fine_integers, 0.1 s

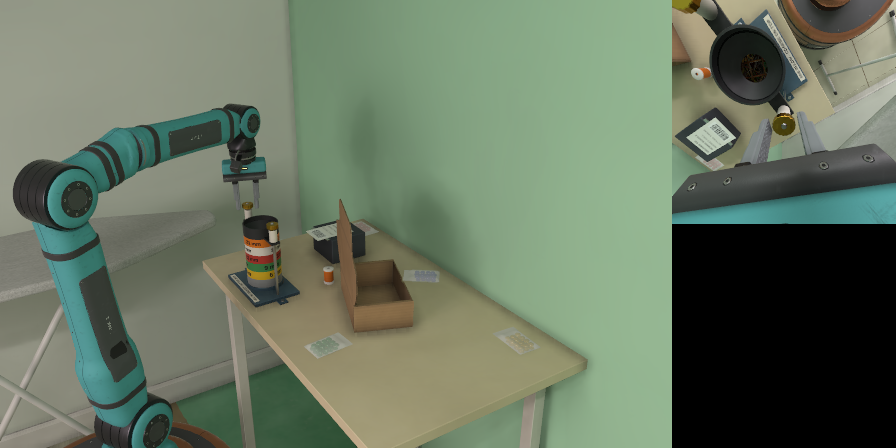R 501 181 208, 0 0 -100, -88 47 0, 37. Camera -273 -1287 870, 54 74 -41, 80 -60 -3
50142,18053,20843,16169,-26899,28,3655

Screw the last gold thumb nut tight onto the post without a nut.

50193,18008,20834,22955,-21398,34,3655
